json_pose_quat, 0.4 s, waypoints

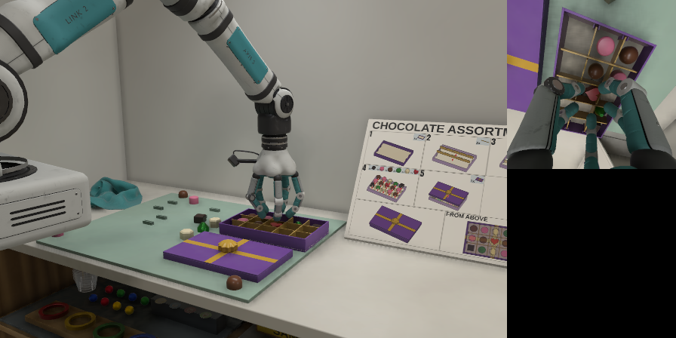R 664 -49 64, 0 0 -100, 90 -43 0, 46, tips 0 -31 146, 30 -10 147, 17 24 146, -20 27 147, -29 -9 147. Base. Camera -185 -714 401, 74 64 -21, 65 -76 -1
{"arm": {"position": [0.664, -0.049, 0.064], "rotation": [0.000, 0.847, 0.532, 0.001], "gripper": 0.046, "thumb": [0.000, -0.031, 0.146], "index": [0.030, -0.010, 0.147], "middle": [0.017, 0.024, 0.146], "ring": [-0.020, 0.027, 0.147], "little": [-0.029, -0.009, 0.147]}, "base": [0.000, 0.000, 0.000]}

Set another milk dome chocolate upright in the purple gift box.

{"arm": {"position": [0.660, -0.051, 0.067], "gripper": 0.050, "thumb": [0.000, -0.033, 0.146], "index": [0.032, -0.011, 0.147], "middle": [0.019, 0.027, 0.147], "ring": [-0.020, 0.026, 0.147], "little": [-0.030, -0.010, 0.147]}}
